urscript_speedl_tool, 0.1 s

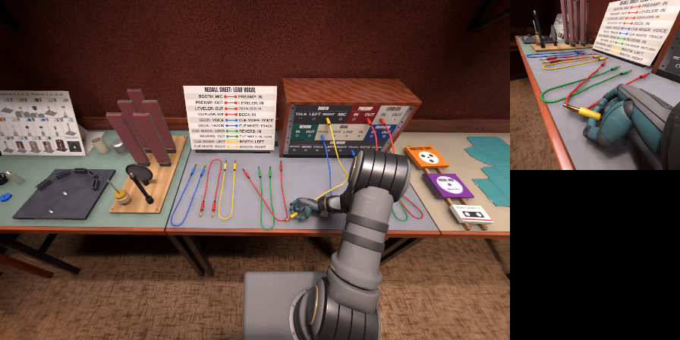R 149 702 378, -56 77 -32, -50 0 87, 2, tips 15 27 90, 16 46 91, 5 37 53. Base. Head 0 49. Camera 710, 0 75 66, 100 0 0

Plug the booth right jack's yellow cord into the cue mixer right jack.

speedl(in_tool([0.022, 0.027, -0.184, -0.50, -0.07, 0.33]), a=5)
rq_move(255)
set_thumb([0.004, -0.010, 0.005])
set_index([0.000, 0.015, 0.005])
set_middle([0.000, 0.000, 0.000])
set_base([0.000, 0.000, 0.00])
set_head([0.00, 0.00])
